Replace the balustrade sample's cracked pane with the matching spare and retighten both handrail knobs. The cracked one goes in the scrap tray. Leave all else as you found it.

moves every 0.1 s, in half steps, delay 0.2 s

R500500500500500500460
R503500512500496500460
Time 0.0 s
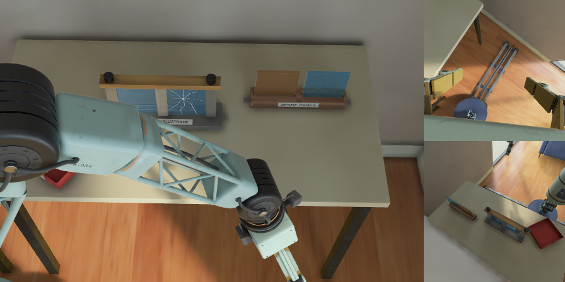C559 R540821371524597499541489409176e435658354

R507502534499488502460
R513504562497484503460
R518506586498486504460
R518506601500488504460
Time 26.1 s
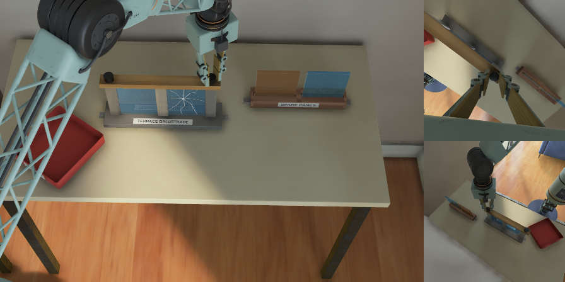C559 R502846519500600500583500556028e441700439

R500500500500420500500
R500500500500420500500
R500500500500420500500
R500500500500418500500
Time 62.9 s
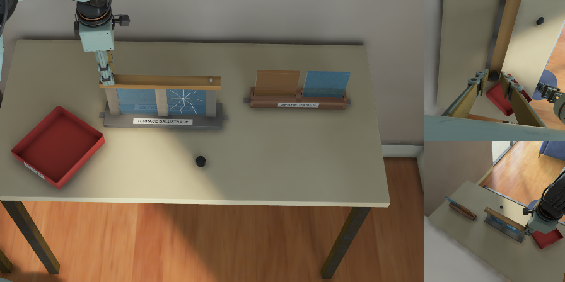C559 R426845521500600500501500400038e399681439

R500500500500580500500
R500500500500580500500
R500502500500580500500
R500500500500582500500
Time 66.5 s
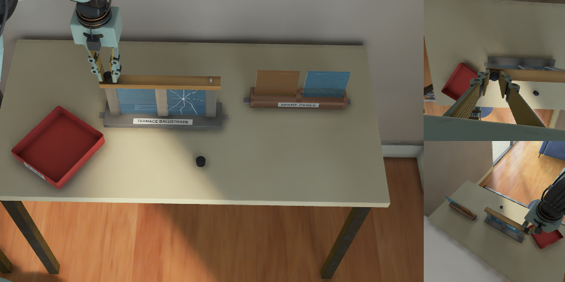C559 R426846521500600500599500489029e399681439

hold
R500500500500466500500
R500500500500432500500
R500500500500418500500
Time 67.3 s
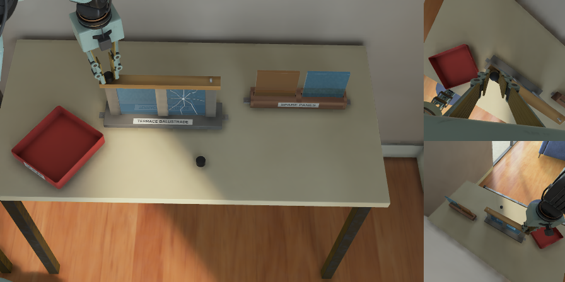C559 R426846521500600500586500552029e399680439

R500500500498420499500
R500500500500418500500
R500500500500418500500
R500500500500420500500
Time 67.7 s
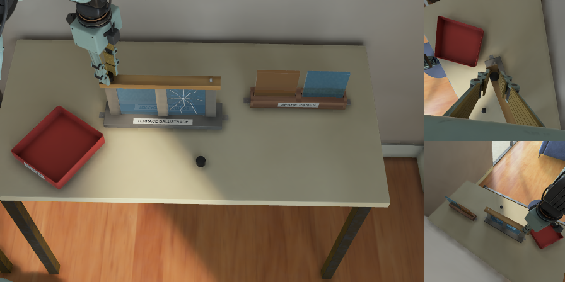C559 R426846521500600500540500592029e399681439

R500500500500420500500
R500500500500420500500
R500500500500418500500
R500500500500418500500
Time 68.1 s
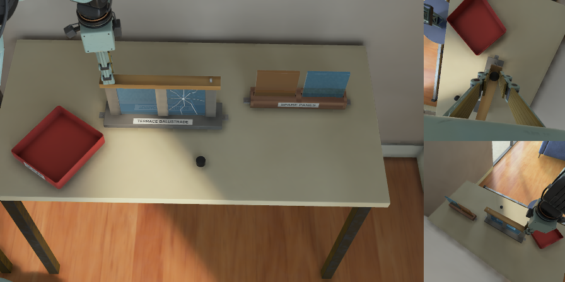C559 R426846521500600500479500598029e399681439

R500500500500420500500
R500500500500420500500
R500500500500420500500
R500500500501420498500
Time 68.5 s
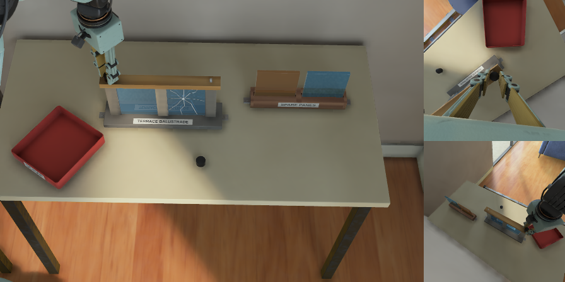C559 R426846521500600500426500567029e399681439

R500500500501420498500
R500500500500418500500
R500500500498418499500
R500500500501420498500
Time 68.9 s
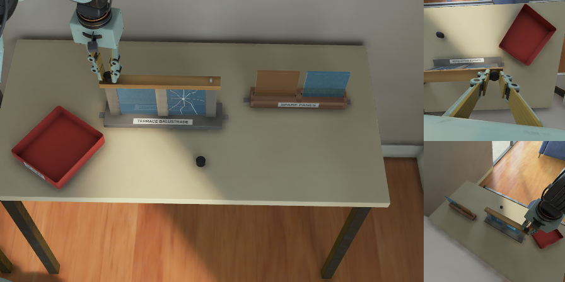C559 R426846521500600500401500512029e399681439

R500500500500420500500
R500500500500418500500
R500500500501418498500
R500500500501420498500
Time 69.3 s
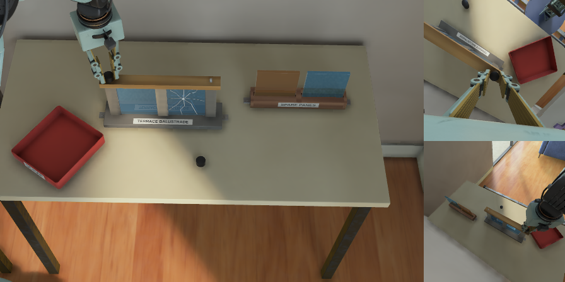C559 R426846521500600500412500452029e399681439

R500500500500420500500
R500500500500420500500
R500500500501420498500
R500500500501420498500
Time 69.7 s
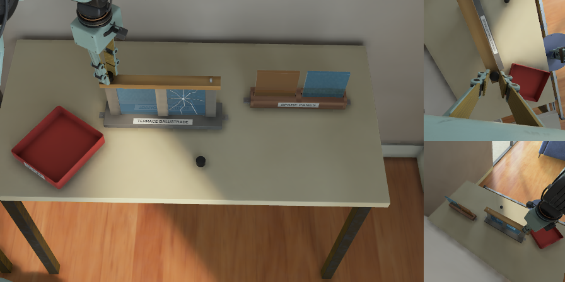C559 R426846521499600500457500410029e399681439

R500500500500418500500
R500498500500418500500
R500498500500420500500
R500496500500420500500
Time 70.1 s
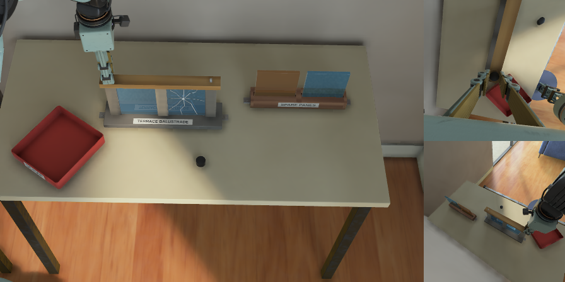C559 R426846521500600500517500402029e399681439

R500496500500420500500
R500494500500418500500
R500494500500428500500
R500494500500460500500
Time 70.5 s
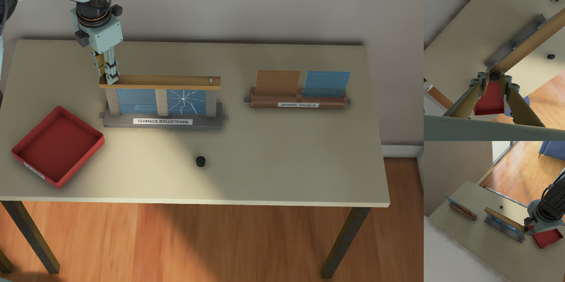C559 R426846521500600500571500430029e399681439

hold
hold
R500500500500500500500
hold
hold
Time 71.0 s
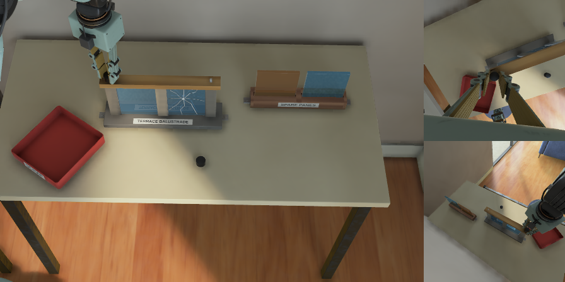C559 R426846521500600500587500450029e399681439

hold
hold
R500500500500500500510
R500500500500500500509
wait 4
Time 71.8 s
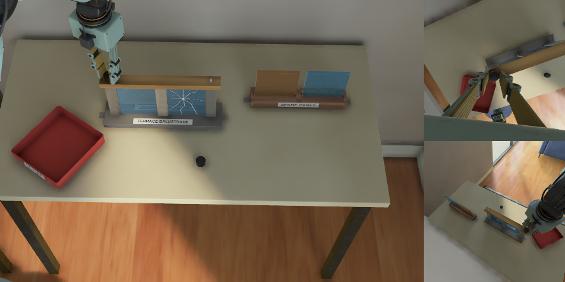C559 R426846521500600500587500450039e399681439

R500498500500518500500
R500496500500550500500
R500496500500572500500
R500498500500580500500
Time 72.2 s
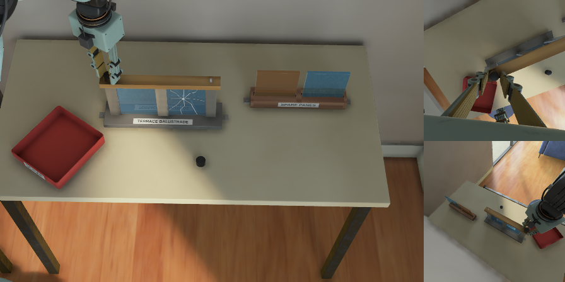C559 R426845521500600500581500441038e399681439

R500500500500580500500
R500500500500580500500
R500500500500580500500
R500500500500580500500
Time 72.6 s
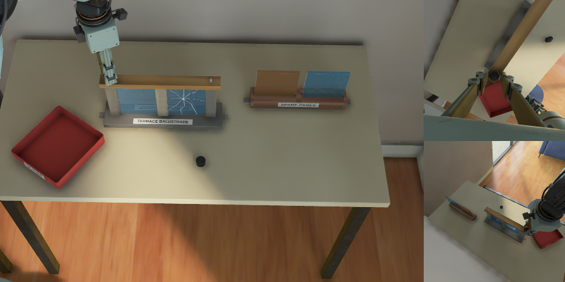C559 R426845521500600500533500406038e399680438

R500500500500582500500
R500500500500582500500
R500500500500580500500
R500500500500580500500
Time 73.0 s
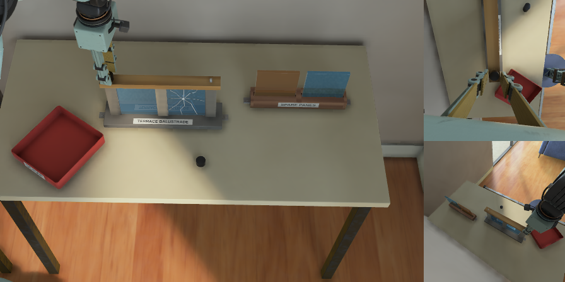C559 R426845521500600500472500404038e399680438

R500502500500580500500
R500502500500580500500
R500500500500582500500
R500500500500582500500
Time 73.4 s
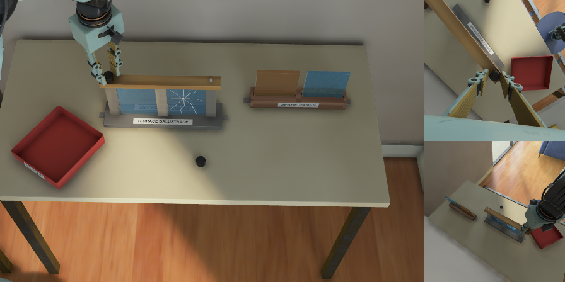C559 R426845521500600500422500438038e399680438

R500500500500580500500
R500500500500580500500
R500500500500580500500
R500500500500580500500
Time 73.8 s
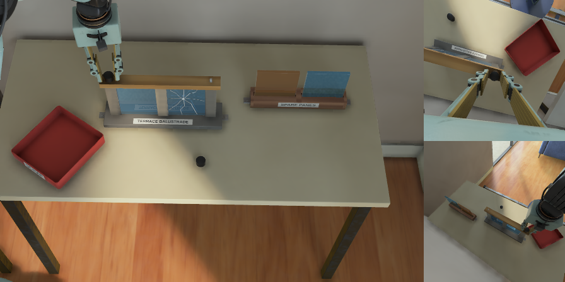C559 R426845521500600500400500495038e399680438

R500502500500580500500
R500500500500582500500
R500500500500580500500
R500500500500580500500
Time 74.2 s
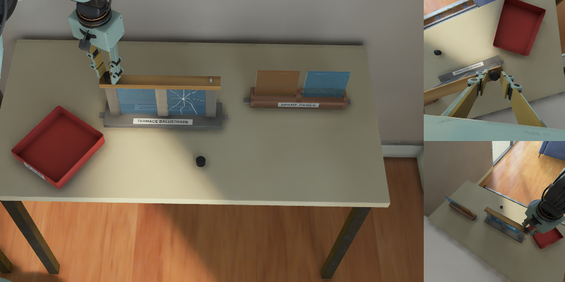C559 R426845521500600500416500554038e399680438

R500500500500580500500
R500500500500580500500
R500500500500580500500
R500500500500582500500
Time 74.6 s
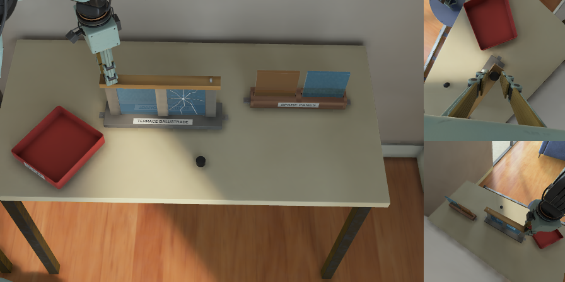C559 R426845521500600500463500593038e399680438

R500500500500582500500
R500500500502580501500
R499500502502580501500
R500500500500580500500
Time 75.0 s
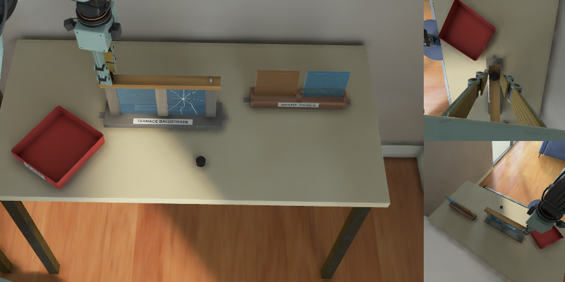C559 R426845521500600500524500597038e399681439

R500502500500580500500
R500502500500582500500
R500500500500582500500
R500500500500580500500
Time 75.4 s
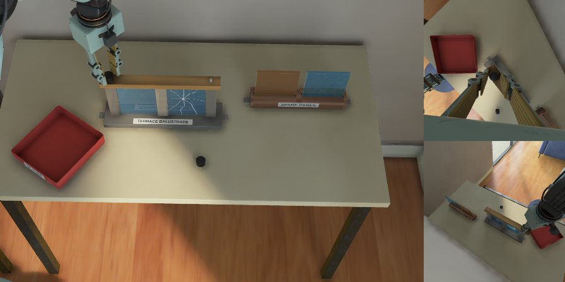C559 R426846521500600500576500565038e399680439

R498500499500580500500
R500500500500580500486
R500500500500558500500
R500500500500526500500
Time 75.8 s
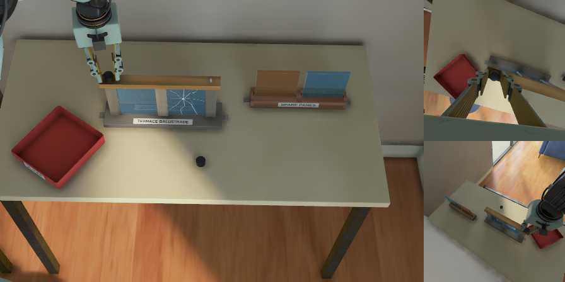C559 R426846521500600500600500508038e399681439

hold
hold
R500500500500498500495
hold
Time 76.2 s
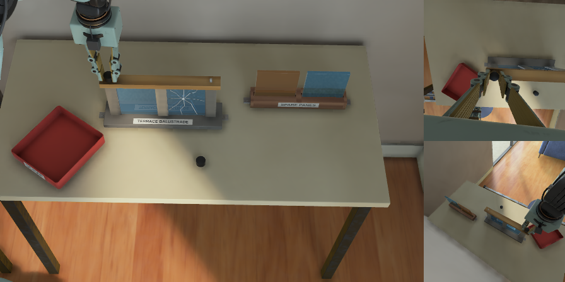C559 R426846521500600500599500489028e399681439

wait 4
R500502500
hold
hold
R500502500500466500500
R500502500500432500500
R500502500500418500500
R500502500500418500500
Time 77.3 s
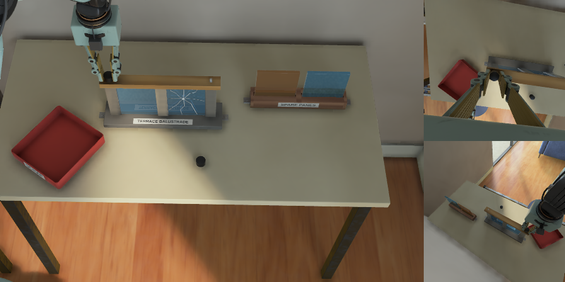C559 R426846521500600500600500507028e399681439

R500502500500418500500
R500502500500418500500
R500502500500418500500
R500502500500418500500
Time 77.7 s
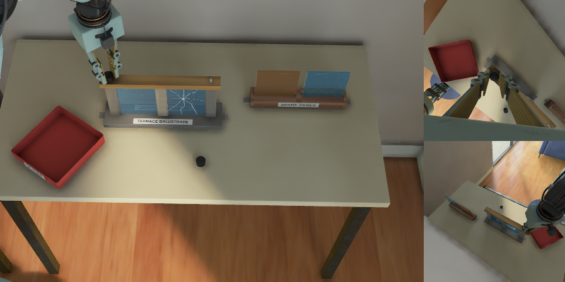C559 R426846521500600500577500564028e399681439

R500502500500420500500
R500502500500420500500
R500502500500418500500
R500502500500418500500
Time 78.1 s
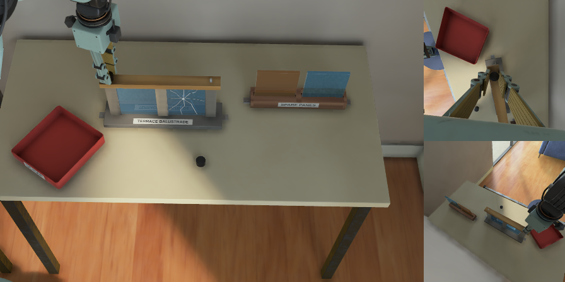C559 R426846521500600500526500597028e399680438

R500502500500418500500
R500502500500418500500
R500502500500418500500
R500502500500418500500
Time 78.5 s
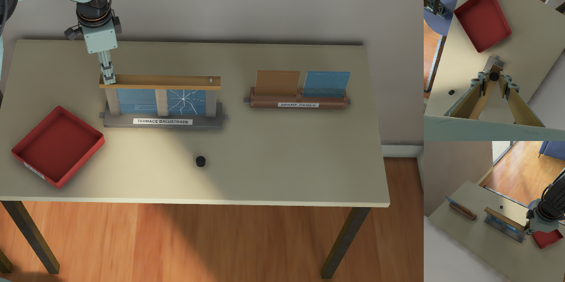C559 R426846521500600500464500593028e399680438

R500502500500420500500
R500502500500420500500
R500502500500418500500
R500502500500418500500
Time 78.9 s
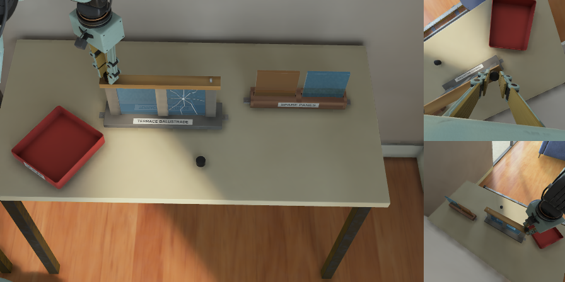C559 R426846521500600500417500556028e399680438

R500502500501418498500
R500502500501420498500
R500502500500420500500
R500502500498418499500
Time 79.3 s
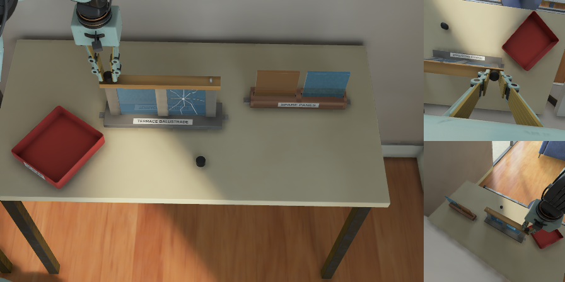C559 R426845521500600500400500496028e399680438

R500502500501418498500
R500502500500420500500
R500502500500420500500
R500502500501418498500
